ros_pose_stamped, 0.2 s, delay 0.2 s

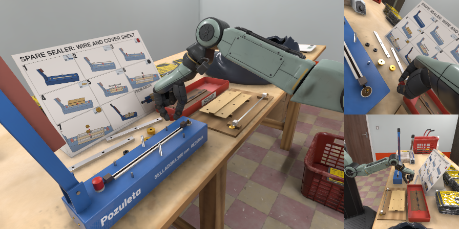R 299 587 40, 0 0 -100, 1 100 0, 0, tips 16 45 148, 21 72 150, 8 54 76, -13 51 67. Base. Camera -239 406 352, 83 28 -48, 27 -96 -9
pose: {position: {x: 0.2987, y: 0.5867, z: 0.0399}, orientation: {x: -0.005, y: -1.000, z: 0.002, w: 0.001}}
gripper: {position: 0.0000}
thumb: {thumb_x: 0.0164, thumb_y: 0.0446, thumb_z: 0.1477}
index: {index_x: 0.0212, index_y: 0.0721, index_z: 0.1497}
middle: {middle_x: 0.0082, middle_y: 0.0543, middle_z: 0.0758}
ring: {ring_x: -0.0133, ring_y: 0.0515, ring_z: 0.0672}
base: {forward: 0.0000, left: 0.0000, turn_left: 0.000}

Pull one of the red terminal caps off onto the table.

pose: {position: {x: 0.2977, y: 0.5871, z: 0.0183}, orientation: {x: -0.005, y: -1.000, z: 0.000, w: 0.000}}
thumb: {thumb_x: 0.0249, thumb_y: 0.0609, thumb_z: 0.1423}
index: {index_x: 0.0243, index_y: 0.0548, index_z: 0.1435}
middle: {middle_x: 0.0082, middle_y: 0.0543, middle_z: 0.0748}
ring: {ring_x: -0.0143, ring_y: 0.0525, ring_z: 0.0662}
base: {forward: 0.0001, left: 0.0000, turn_left: 0.000}
